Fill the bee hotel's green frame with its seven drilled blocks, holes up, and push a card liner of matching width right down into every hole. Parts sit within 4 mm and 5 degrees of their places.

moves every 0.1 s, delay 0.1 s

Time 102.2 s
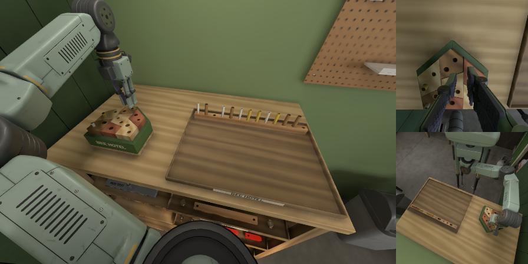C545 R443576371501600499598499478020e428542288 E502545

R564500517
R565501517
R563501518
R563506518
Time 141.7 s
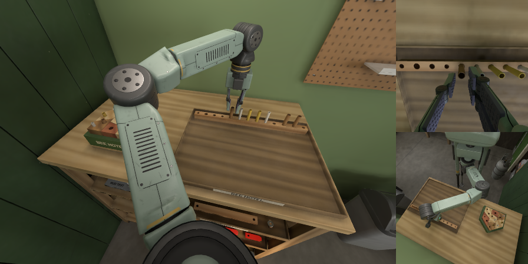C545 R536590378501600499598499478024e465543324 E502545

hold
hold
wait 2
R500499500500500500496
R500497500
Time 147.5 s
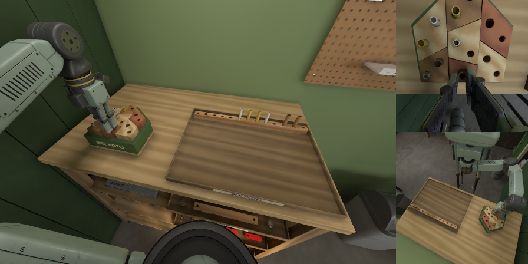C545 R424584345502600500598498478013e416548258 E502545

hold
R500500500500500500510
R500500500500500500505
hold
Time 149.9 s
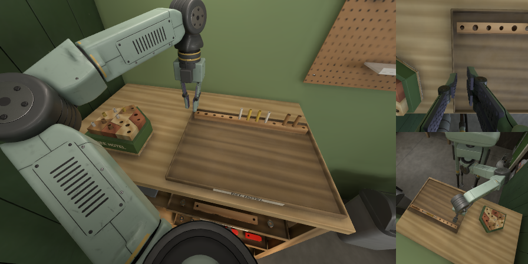C545 R501575365501600499598499478018e442538304 E502545

R562502516
R562504516
R560512516
R557519515
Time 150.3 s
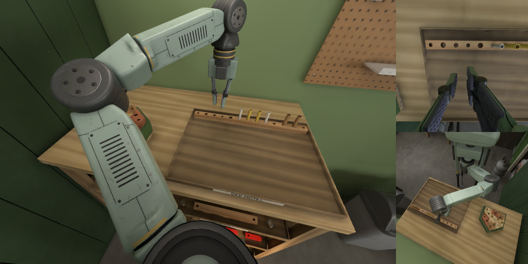C545 R526577371501600499598499478018e460537318 E502545

R546521512
R536517509
R522510506501500500500
R510504504
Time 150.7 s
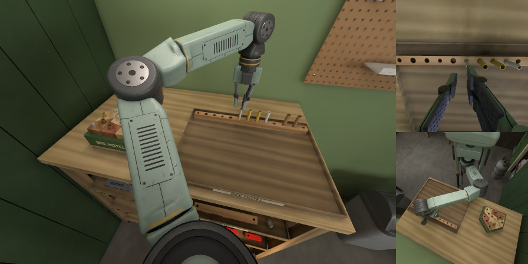C545 R544584376501600499598499478018e472539325 E502545

R502501502
hold
hold
R500500500
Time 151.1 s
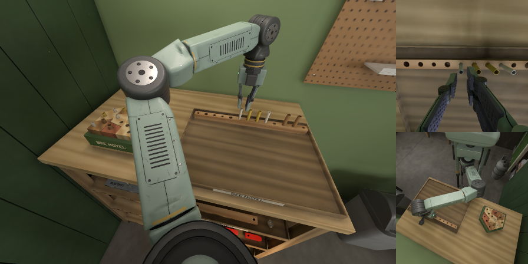C545 R546585376501600500598499478018e472540326 E502545

hold
R500504500
R499508500
R499512500
R499512500
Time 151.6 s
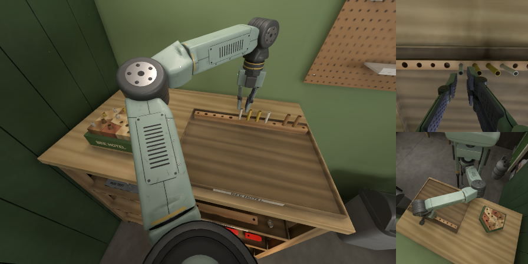C545 R545587376501600500598499478018e472541326 E502545

R499508500
R500504500500500500490
R500502500
hold
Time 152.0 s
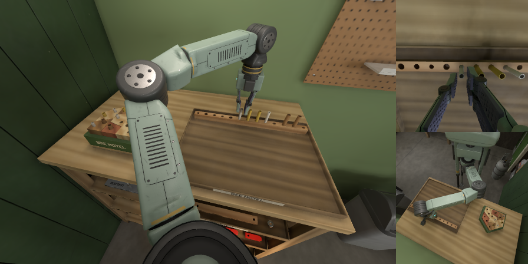C545 R545590376501600500597499478013e471542326 E502545

hold
R500499500
R500497500
R500494500500500500497
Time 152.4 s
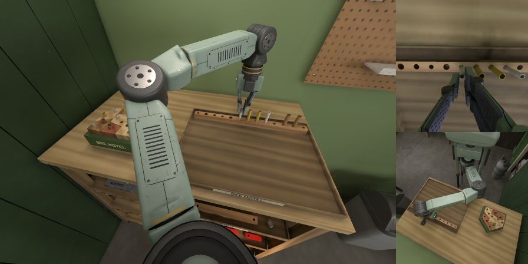C545 R545589376501600500598499478010e471542326 E502545

R500484500
R499474500
R494464500
R487458500
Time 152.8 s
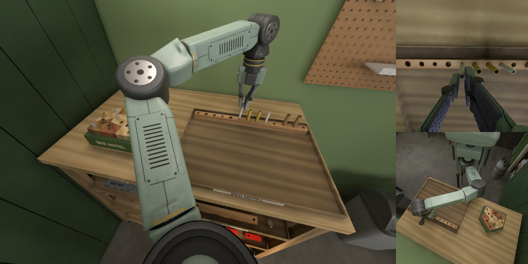C545 R544580376501600500597499478010e472538325 E502545

R471456500
R456459499
R445471498
R438481498
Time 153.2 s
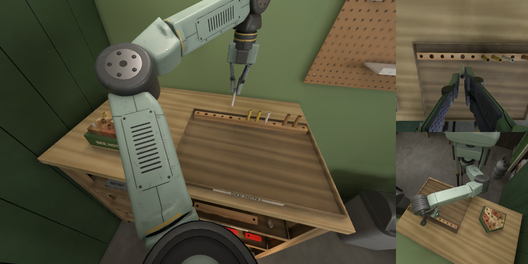C545 R528564376501600500598499478009e465532318 E502545

R437492498
R435498498
R437501498
R437501498
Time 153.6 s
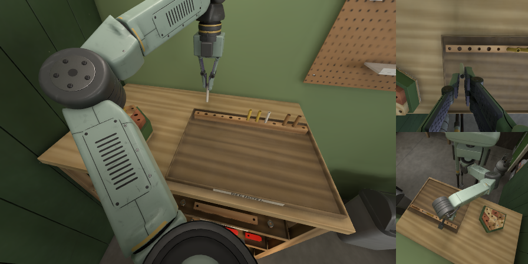C545 R502562375501600500597499478009e450533308 E502545

R436501498
R437501498
R435501499
R436500498
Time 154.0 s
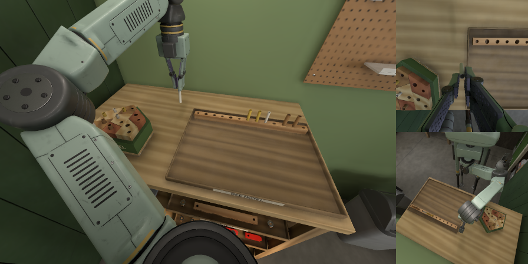C545 R476562375501600500597499478009e439536300 E502545

R437501498
R436501498
R439501498
R441501498
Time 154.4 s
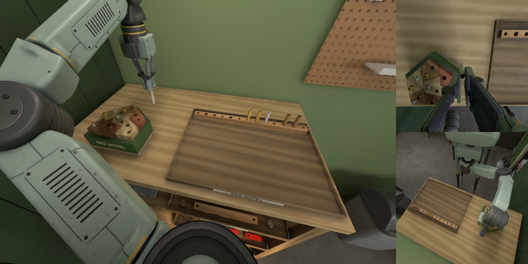C545 R450562374501600499598499478009e433538293 E502545

R451503499
R463505499
R477504500
R489502500
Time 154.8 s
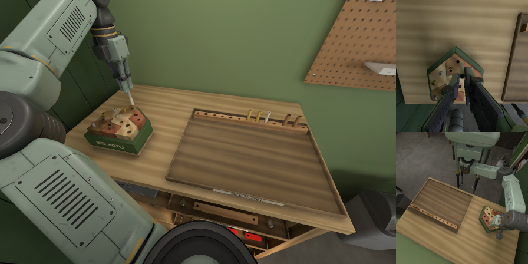C545 R434564373501600499598499478009e431540291 E502545

hold
hold
hold
R500500502
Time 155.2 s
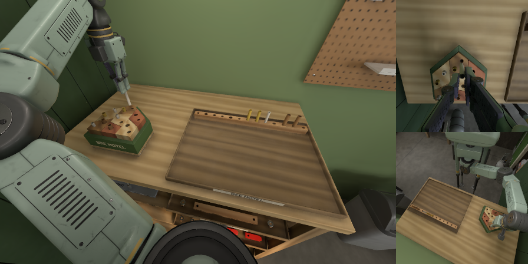C545 R433564373501600500598499478009e430540291 E502545

R501501503500500499500
R501504503
R501507502500500499500
R500510501
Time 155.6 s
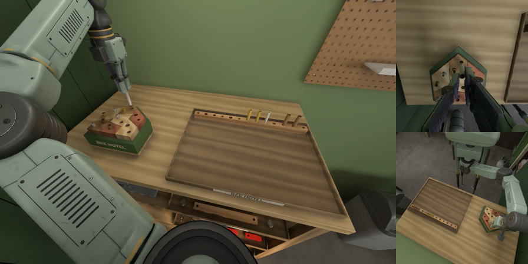C545 R433565374502600499597498478009e430541292 E502545

R500513501
R500517500
R500519500
R500521500
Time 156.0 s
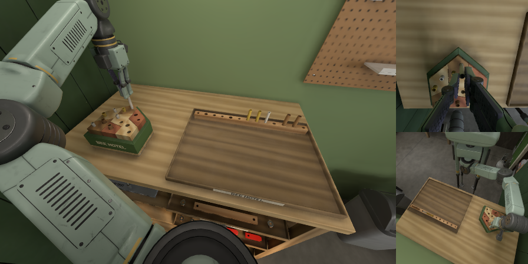C545 R433572375502600499597498478009e428544291 E502545

R500521500
R500521500
R500520500
R500518500
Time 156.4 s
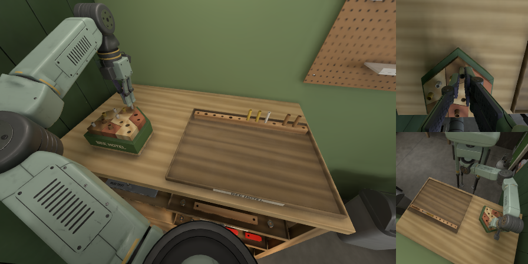C545 R433580375502600499597498478009e425548290 E502545

R500514500
R500509500
R500505500
hold
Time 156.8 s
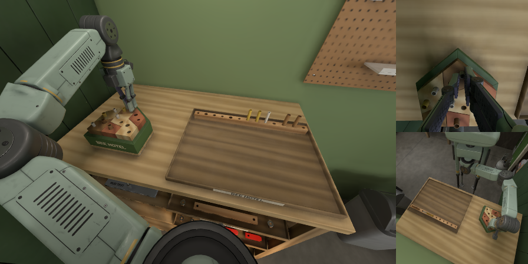C545 R433584375502600500597498478009e424550289 E502545

hold
R500501500500500500505
hold
hold
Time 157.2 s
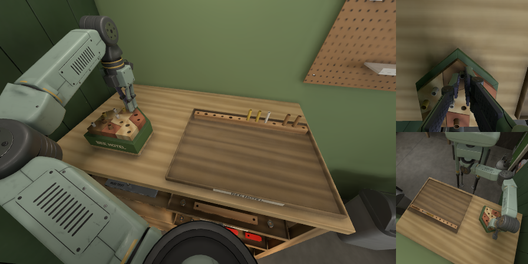C545 R433585375502600500597498478014e424550289 E502545

hold
R500498500
R500494500
R505486500
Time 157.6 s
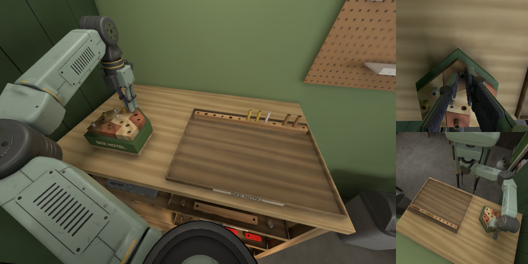C545 R433584375502600500597498478014e424550289 E502545

R512478500
R525478500
R541486500
R557495500499500500508
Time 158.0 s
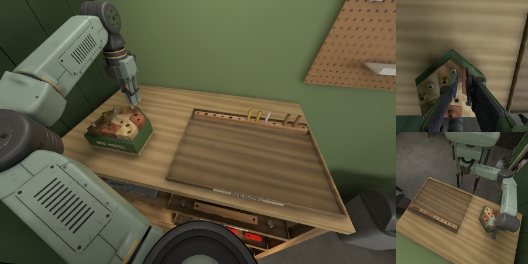C545 R443576375502600500597498478015e427546291 E502545

R564498501
R566499500
R568499500e515497519
R566500500
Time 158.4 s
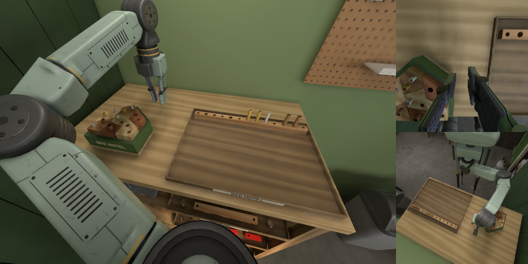C545 R470576375501600499598499478022e433543297 E502545

R567500501
R568500500
R566499500
R568499500
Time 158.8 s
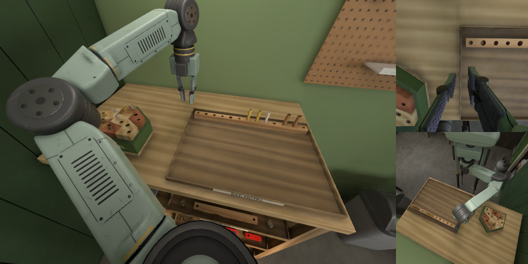C545 R497575374501600499598499478022e443540307 E502545

R568499501501500500500
R568500500
R568501500
R567506500
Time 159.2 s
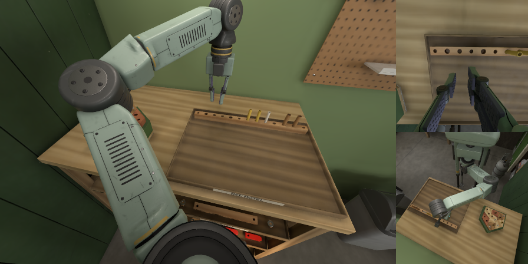C545 R525575374501600500598499478023e458537317 E502545

R566515500500500500500
R558520501
R547520500
R534516500
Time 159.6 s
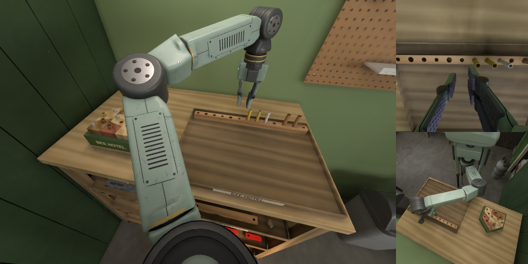C545 R549582374500600499598500478022e475539326 E502545

R519509500
R508502501
hold
hold
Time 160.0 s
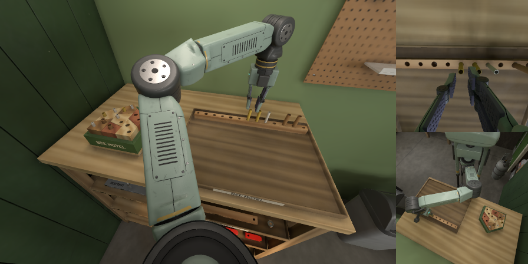C545 R554584374501600500598499478022e479540328 E502545

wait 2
R499505500
R498509500
R498512500
R500512500
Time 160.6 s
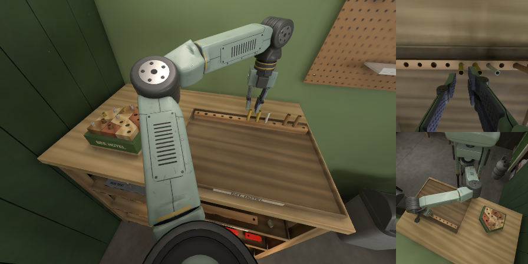C545 R554586374501600500598499478022e477541328 E502545

R500509500
R500505500500500500487
hold
hold
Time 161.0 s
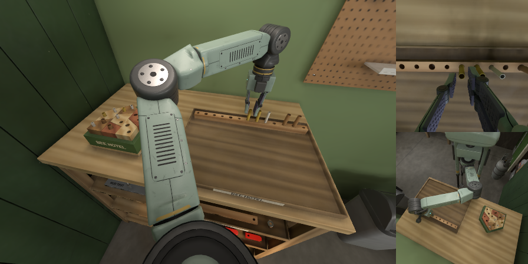C545 R554590374501600500598499478018e477542328 E502545

hold
hold
R500497500
R500493500500500500497
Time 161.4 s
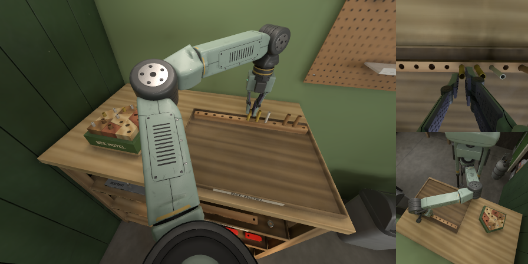C545 R554589374501600500598499478012e477542328 E502545

R500484500
R499474500
R494463499
R487458498
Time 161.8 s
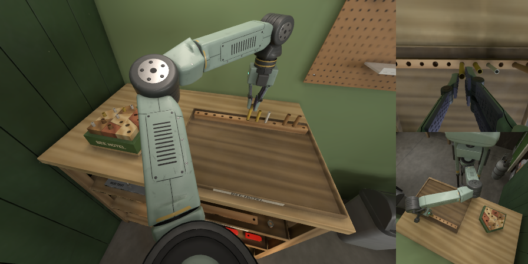C545 R553580374501600500598499478012e478538326 E502545

R471456495
R456460492
R445470490
R440482489
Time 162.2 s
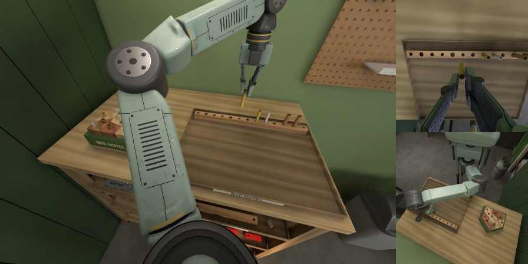C545 R537563372501600500598499478012e469531319 E502545

R436492489
R435498489e454507475
R436501488
R437502488
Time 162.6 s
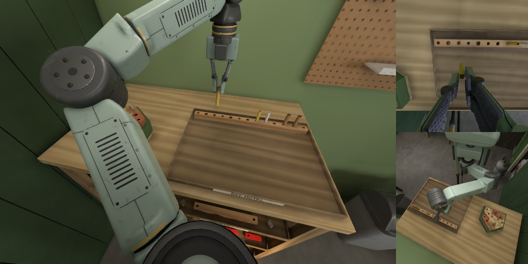C545 R511561367501600500598499478012e450533308 E502545

R436502488
R436501489
R435501489
R438501488
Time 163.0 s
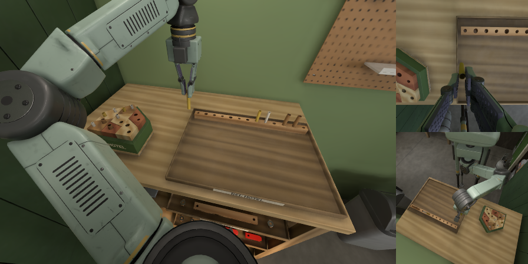C545 R485562362501600500598499478012e435536296 E502545

R436501488
R438501489
R438501489e484501469
R436501488e487496467
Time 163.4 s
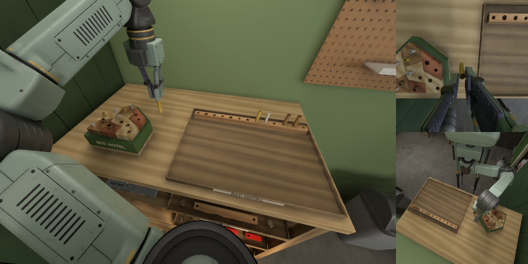C545 R459562358501600500598499478012e426540283 E502545

R439500488
R442501489
R452503492
R463505494
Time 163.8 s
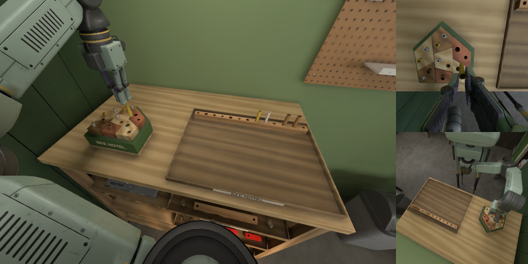C545 R436562353501600500598498478012e422541273 E502545

R478504497
R489503498e500496494
Re502494496
hold
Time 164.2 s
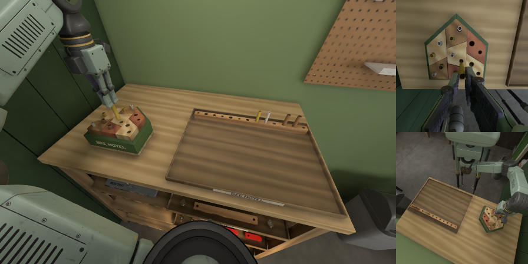C545 R429564352501600499598499478012e421541271 E502545

R500500500
hold
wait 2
R501500502
R501501503
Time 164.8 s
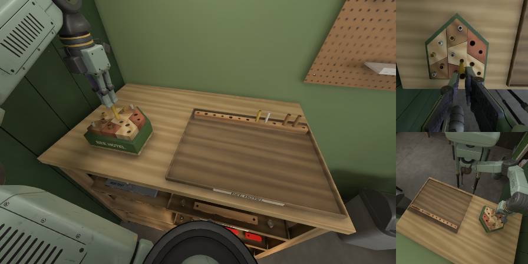C545 R429564352501600500598499478012e421541271 E502545

R501503503500501499500
R500506502
R500510502
R500514501
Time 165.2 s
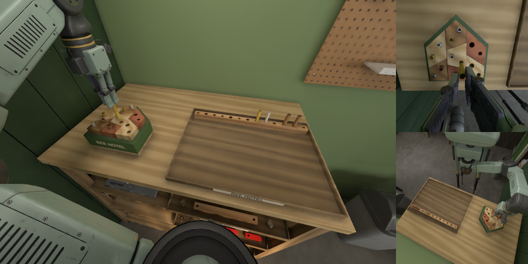C545 R430565353502600499597498477012e421542272 E502545

R500517500
R500519500
R500520500
R500521500
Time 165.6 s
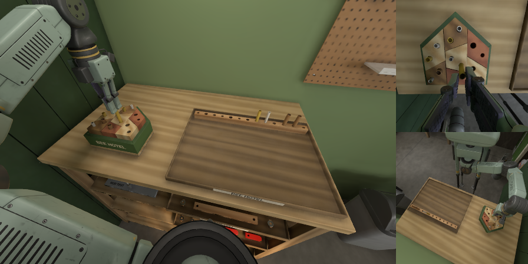C545 R430572353501600499597498477012e419546270 E502545

R500521499
R500520499
R501517500e497505496
R501514500e499499495
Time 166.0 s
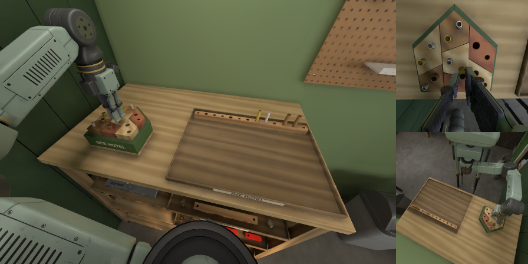C545 R430581353501600500597499477012e417549269 E502545

R501509500e501494496
R501505500e501494496
Re501496498
R501501500
